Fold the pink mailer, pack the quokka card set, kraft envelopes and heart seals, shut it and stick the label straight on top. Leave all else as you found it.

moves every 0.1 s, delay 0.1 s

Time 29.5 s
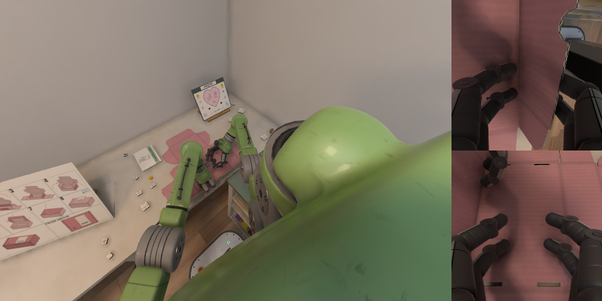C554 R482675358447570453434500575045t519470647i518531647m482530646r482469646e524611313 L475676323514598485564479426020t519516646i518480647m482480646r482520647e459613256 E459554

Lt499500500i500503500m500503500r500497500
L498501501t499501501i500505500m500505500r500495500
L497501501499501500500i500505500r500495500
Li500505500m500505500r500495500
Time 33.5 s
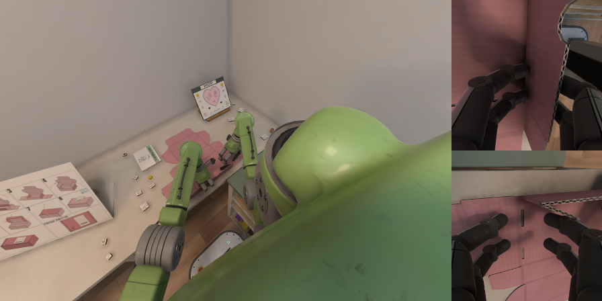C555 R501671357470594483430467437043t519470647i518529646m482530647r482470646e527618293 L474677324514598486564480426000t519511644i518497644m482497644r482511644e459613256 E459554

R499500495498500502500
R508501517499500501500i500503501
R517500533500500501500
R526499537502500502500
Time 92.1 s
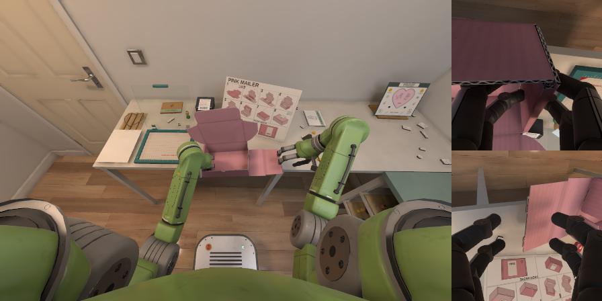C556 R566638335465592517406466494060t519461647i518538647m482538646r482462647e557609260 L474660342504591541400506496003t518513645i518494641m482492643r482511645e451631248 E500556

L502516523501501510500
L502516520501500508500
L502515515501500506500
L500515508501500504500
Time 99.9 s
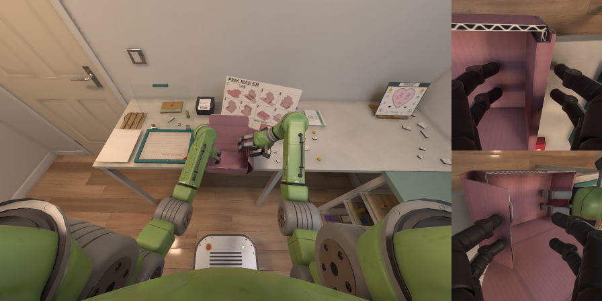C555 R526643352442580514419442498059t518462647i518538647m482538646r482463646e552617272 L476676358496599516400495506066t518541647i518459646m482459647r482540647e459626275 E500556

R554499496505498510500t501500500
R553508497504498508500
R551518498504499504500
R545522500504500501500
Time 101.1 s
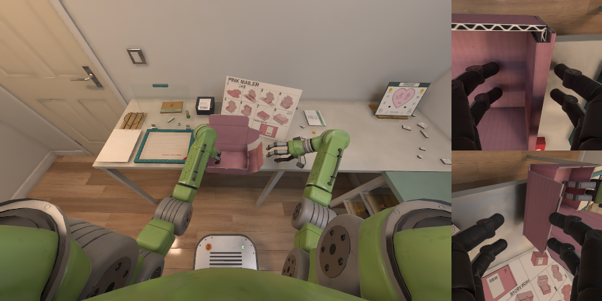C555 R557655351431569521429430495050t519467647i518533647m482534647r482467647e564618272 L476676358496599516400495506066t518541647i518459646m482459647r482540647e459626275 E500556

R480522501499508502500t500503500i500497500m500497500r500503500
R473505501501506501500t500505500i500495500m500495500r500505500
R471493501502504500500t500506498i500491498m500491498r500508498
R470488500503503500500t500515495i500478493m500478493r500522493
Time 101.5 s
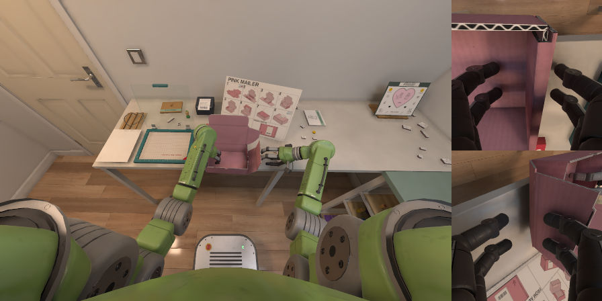C555 R549662352431567528431428504039t519472647i518527647m482528647r482473646e559625266 L476676358496599516400495506065t518541647i518459646m482459647r482540647e458626275 E500556

R470489500503503500500t500518494i500474491m500474491r500526491
R470494501503503500500t500495502i500509503m500508503r500492503 Li500487502
R469499501503503500500i500521507
R471507501503503500500i500526507m500517505
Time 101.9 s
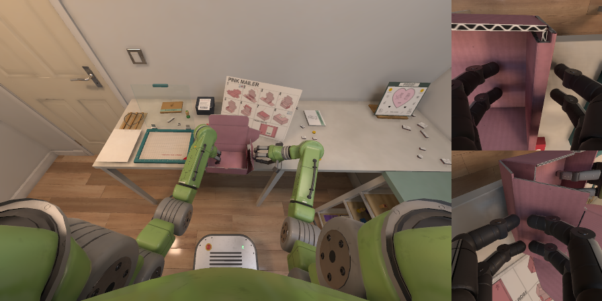C555 R536658353433567533430428504017t519480644i518514644m482515644r482485644e554626260 L476676358496599516400495506066t518541647i518459646m482459647r482540647e459626275 E500556

R474512501503503499500i500518503
R481514501501501494500i500512501
R488514500498499487500i500506500
R493512501496498483500i500501500
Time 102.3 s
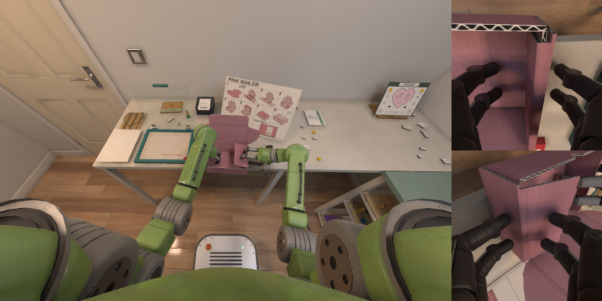C555 R527663353438569537427432504047t519473646i518536648m482526647r482474647e551629255 L476676358496599516400495506066t518541647i518459647m482459647r482540647e459626276 E500556

R494510501495497481500t500502500i500494498m500496499r500505499
R494510502494497480500t500506499i500487497m500491498r500510498 Li500486501
R494511502492497480500
R494512501491497481500i500492499
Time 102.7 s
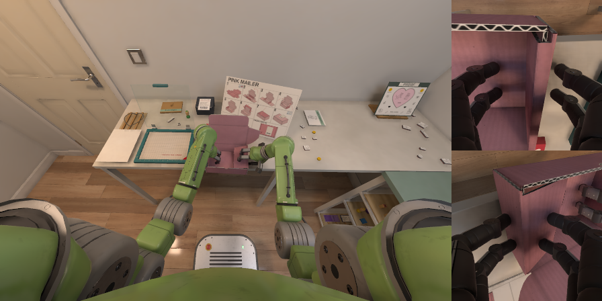C555 R526667354458586529411455505039t519476646i518530646m482522646r482479646e550627259 L476676359496599516400495506065t518541647i518459647m482459647r482540647e458626276 E500556

R493514501490497481500i500497500
R493516502490497481500i500500501
R493516502490498481500t500501500i500503501m500498500r500502500
R493517501489499481500t499500500i500501500m500501501r500501500
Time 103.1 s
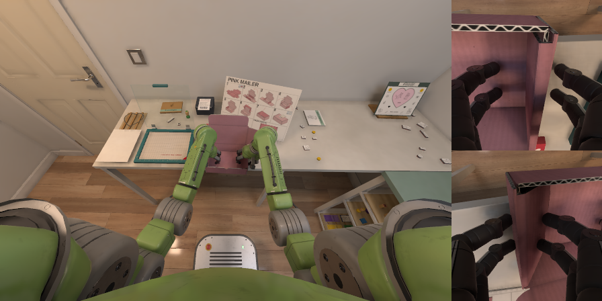C555 R524671354482597516402481505034t519477646i518527646m482520645r482478646e546624268 L476676359496599516400495506065t518541647i518460647m482459647r482540647e458626276 E500556

R494516501490499483500t500499500i500501500m500503501r500501500 Li500485501
R496512500493499489500t500499500i500502500m500503501r500502500
R498506500m500502501r500503500
Rt500503500i500499500m500499501r500507499
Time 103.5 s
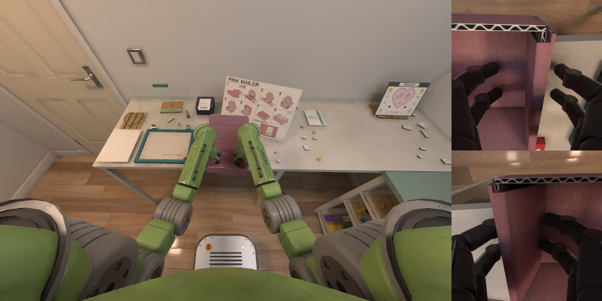C555 R524675354502600506400502505039t518473646i518529646m482524646r482473647e541621276 L477676358496599516400495506066t518541647i518459647m482459647r482540647e459626275 E500556

Rt500506499i500494499m500494499r500513497
Rt500509498i500489498m500488497r500517495
R501502499t500513496i500485495m500482494r500523492
R502502499t500513496i500487496m500483494r500523492
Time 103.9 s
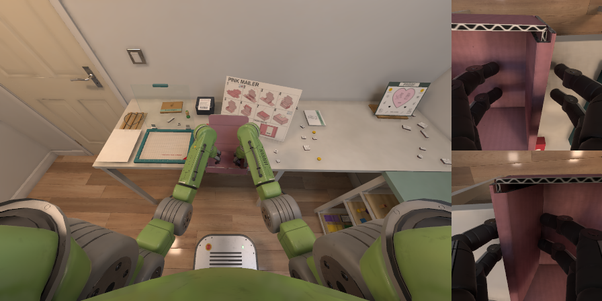C555 R524676354502600505400502505029t518476646i518522645m482520645r482476646e541621276 L476676358496599516400495506066t518541647i518459647m482459647r482540647e458626275 E500556

R502501500500500503500t500514496i500488496m500485495r500524491 Li500486500
R502500499500500505500t500513496i500489496m500485494r500524491
R502500499500500507500i500487496m500483494
R502499499500499509500t500512495i500485494m500481492r500523490 Li500486501
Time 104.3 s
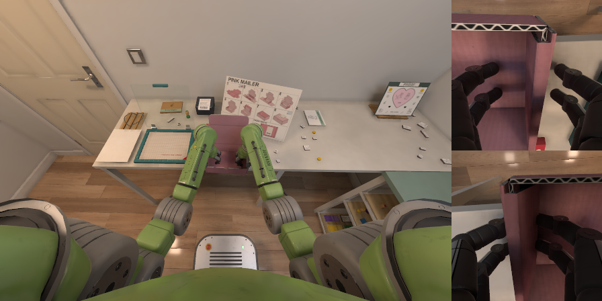C555 R526676354498600506400498505019t518482645i518517644m482516645r482482645e542621275 L476676358496599516400495506066t518541647i518459646m482459647r482540647e459626275 E500556

R502498499500499511500i500486494m500482492r500523490
R501497500501499513500t500510496i500487494m500483492r500522490
R499496500501500513500t500507497i500494497m500490495r500517493
R498496500502500512500t500503499i500501501m500497499r500512495 Li500485502
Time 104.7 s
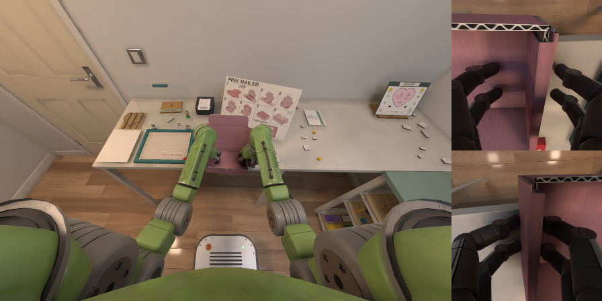C556 R527676353483598506402483504005t518487643i518509641m482508642r482487643e545622274 L476676358496599516400495507065t518541647i518459646m482459647r482540647e458626275 E500556

R497495499506499505500t500501500i500504502m499500500r499509497
R496495498511500497500t500499501i500505502m499502500r499506498
R495494497516501491500t500498501i500506502m499503501r499505499
R495494497518502487500t500498500i500506501m499505501r499504498
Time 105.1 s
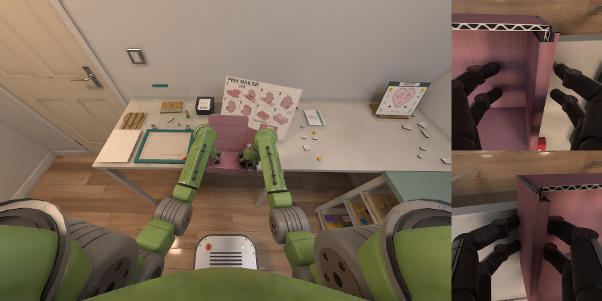C556 R526675353481597516402480503012t518485644i518513643m482510643r482485644e546624268 L476676358496599516400495507065t518541647i518459646m482459647r482540647e458626275 E500556

R495495497518504485500t500504500i500500501m500497500r499510497
R496496498516505486500i500497500m500494499r499513496 Li500485502
R497496499511503492500t500508498i500492497m500489496r499517493
Rt500505498i500496498m500495498r499513495
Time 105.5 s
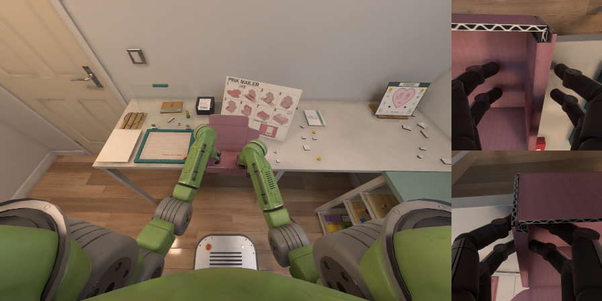C555 R526674353501592538400499505013t518484645i518514644m482508643r482485646e546629257 L476676358496599516400495506066t518541647i518459647m482459647r482540647e458626275 E500556

Rt500502500i500502501m500501501r499509497
Rt500500501i500507503m500504502r499505498 Li500484501
Rt501501500i500505502m500501500r499508497
R499498500t500509496i500492497m500490495r499519491
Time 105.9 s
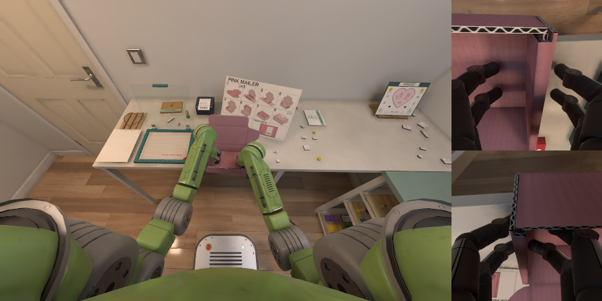C555 R526673353502591540400500506015t518484646i518515644m482509644r482484646e546629255 L476676358496599516400495507065t518541647i518459647m482459647r482540647e458626275 E500556

R500498500t500518491i500478489m500478488r499530483 Li500484501
R500499500500500499500t500520490i500476488m500477487r499533481
R500499501i500484492m500476486r499531481
R500499501500501499500t500516492r499531482
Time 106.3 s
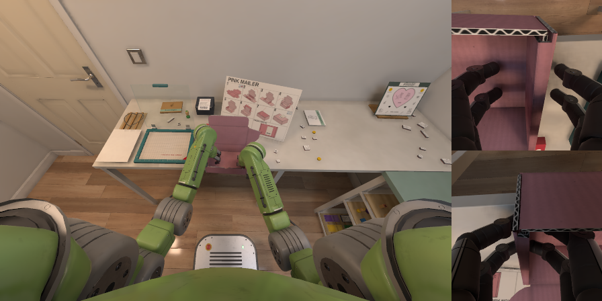C555 R527674353503591540400501506003t519488644i518508641m482507643r482488645e546629255 L476676358496599516400495507065t518541647i518459647m482459647r482540647e458626275 E500556

Rr499530482 Li500484501
Rr499530482
Rr499530482
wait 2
L501505499t500495500i500501501m500505500r500495500
L501498500500500501500i500504500
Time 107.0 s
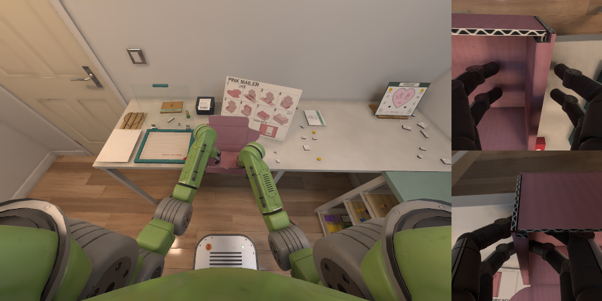C555 R527674353504591540400501506003t519488644i518508641m482507643r482488645e546629255 L476676358496599516400495506066t518541647i518459647m482459647r482540647e459626275 E500556

R500499500 L500484499i500505500m500505500
L500469499t500499500i500501500m500501500r500499500
Rt500510496i500491496m500483491r499523488 L500461497501500500500t500495499i500507499m500507499r500493499
Rt500508496i500493497m500484492r499521489 L502461496501499499500t500499500i500502500m500501500r500499500e501489505
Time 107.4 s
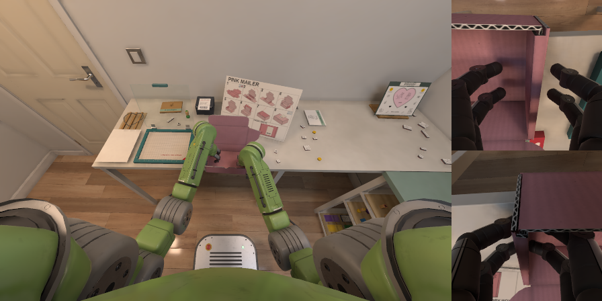C556 R527674352504591540400501506003t519488644i518508641m482507643r482488645e546629254 L476670358496599515400495507058t518536647i518462647m482464647r482536647e459623275 E500556

Rr499521489 L511465499501498493500e501490506
Rr499521489 L523471502502496486500
Rr499521489 L534480506503494478500
Rr499521489 L542489506504493472500
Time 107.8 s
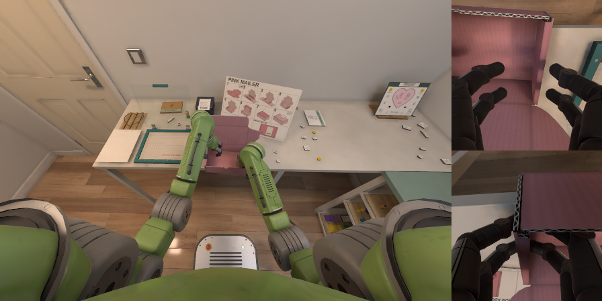C556 R527674353504591540400501506004t519488644i518509641m482508643r482488645e546629254 L481656358505598518400505504054t518535647i518465647m482466647r482534647e459620277 E500556

Rr499521489 L546493507504492470500
Rt500508497i500492496r499521489 L546496506504492469500
Rr499521489e500506501 L542504504504493472500e497508493
Rr499521489 L536513503504493476500
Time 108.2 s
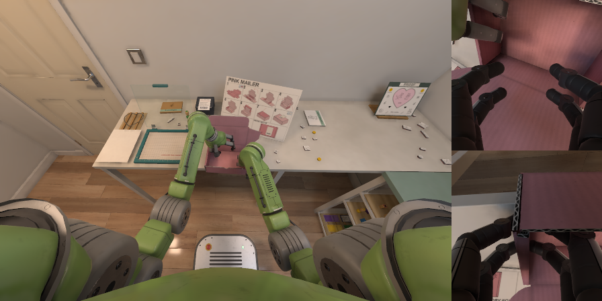C556 R527674352504591540400501506004t519488644i518509641m482507643r482488645e546629254 L501652361541588525410543494054t518535647i518465647m482465647r482535647e458622275 E500556

Rr499521489 L531520501504494478500
Rr499521489 L527523501504495481500
Rm500483491r499521489 L521524501503496487500
Rr499521489 L515521501502498493500
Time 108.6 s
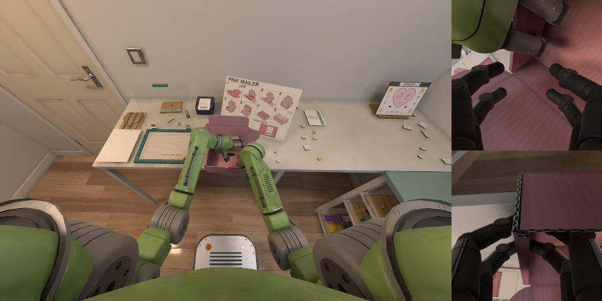C556 R527673352504591540400501506004t519488645i518509641m482507643r482488645e546630254 L515658363563570533428569490054t518535647i518465647m482465647r482535647e456627269 E500556

Rr499521489 L508514500501499497500
Rr499521489
Rr499521489
Rr499521489
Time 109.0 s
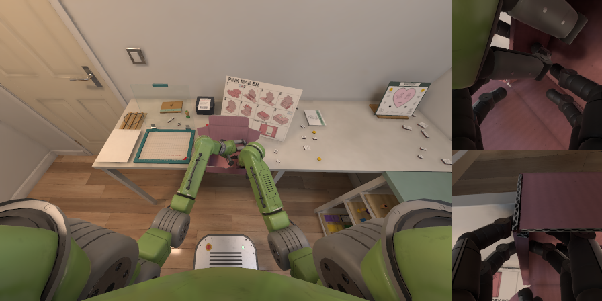C556 R527674352504591540400501506004t519488645i518509641m482507643r482488645e546630254 L519664363567566535433573489054t518535647i518465647m482465647r482535647e457629267 E500556

Rr499521489
R499500500r499521489 L499501499
Ri500491496r499521489 L498504499500501500500
Rr499521489 L498506500
R500501499r499521489 L499506500
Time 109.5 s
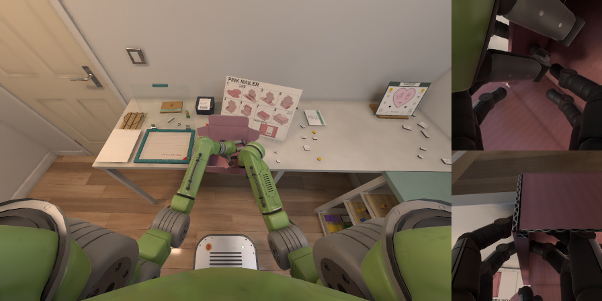C556 R527674353504591540400501506004t519488645i518509641m482507643r482488645e546630255 L519665363567566535433573490054t518535647i518465647m482465647r482535647e456630267 E500556

Rr499521489 L498507499
R500502499t500509496i500490496m500482490r499523488 L497508499
Rt500511495i500487494m500479488r499526486 L497509499i500501500
R500503499t500513494i500484492m500476485r499529483 L497510499500500500500i500504500
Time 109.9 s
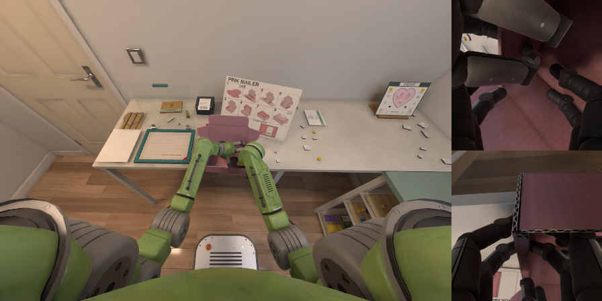C556 R527674353504591540400501506004t519488645i518508641m482507642r482488645e546630255 L518667364567566535433574490057t518535647i518462647m482465647r482535647e456630268 E500556

R500504499t500515493i500483491m500475484r499530482 L497513500i500507500
R500505499r499530482 L497515500i500510500
Rt500514493r499530482 L497515499i500514500
R500506499r499530482 L498515499i500519500
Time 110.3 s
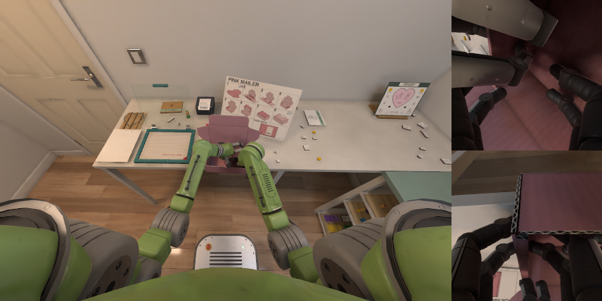C555 R527674354504591541400501507003t519488644i518508641m482507642r482488645e546631256 L517670364568564535434575491066t518535647i518452646m482465647r482535647e456631268 E500556

Rr499530482 Li500523499
Li500528499
Li500531499
Li500533498
Rt500510496i500487494m500480489r499523488 Li500536497
